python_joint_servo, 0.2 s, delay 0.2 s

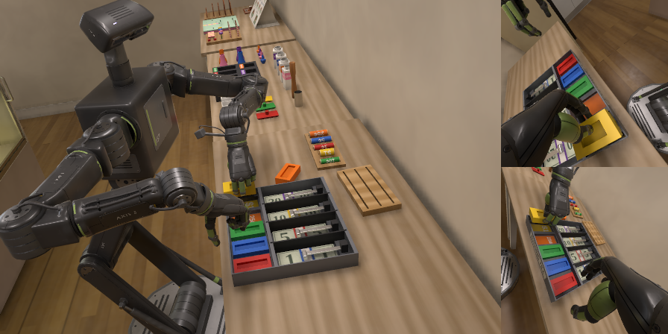R joints 92 97 -88 122 109 -60 -31, 353 -344 181, 1 0 -100, 63 78 0, 59, tips 15 10 124, 24 84 125, 7 84 126, -10 40 66, -21 39 59. L joints 73 18 -83 118 68 -78 23, 315 -45 95, -8 25 -97, -25 93 26, 8, tips 15 -35 125, 24 -58 126, 6 -58 125, -10 -43 56, -22 -42 51. Torso joints 453. Base. Camera 598 -1096 847, -19 83 -53, 98 14 -12
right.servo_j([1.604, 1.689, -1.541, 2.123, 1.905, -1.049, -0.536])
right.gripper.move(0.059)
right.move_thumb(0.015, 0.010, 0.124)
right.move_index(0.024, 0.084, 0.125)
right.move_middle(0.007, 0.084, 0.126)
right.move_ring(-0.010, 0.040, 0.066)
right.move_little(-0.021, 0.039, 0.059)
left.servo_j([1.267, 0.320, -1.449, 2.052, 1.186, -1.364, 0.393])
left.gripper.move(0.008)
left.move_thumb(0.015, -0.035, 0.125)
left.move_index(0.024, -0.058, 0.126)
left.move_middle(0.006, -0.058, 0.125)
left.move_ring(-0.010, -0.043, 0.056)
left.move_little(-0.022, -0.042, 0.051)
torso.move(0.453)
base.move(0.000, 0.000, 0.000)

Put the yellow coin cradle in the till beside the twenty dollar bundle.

right.gripper.move(0.058)
right.move_middle(0.007, 0.083, 0.126)
right.move_ring(-0.010, 0.041, 0.066)
left.servo_j([1.211, 0.320, -1.499, 2.010, 1.114, -1.323, 0.371])
left.gripper.move(0.001)
left.move_thumb(0.018, -0.063, 0.113)
left.move_index(0.021, -0.043, 0.120)
left.move_middle(0.005, -0.046, 0.119)
left.move_little(-0.021, -0.042, 0.051)
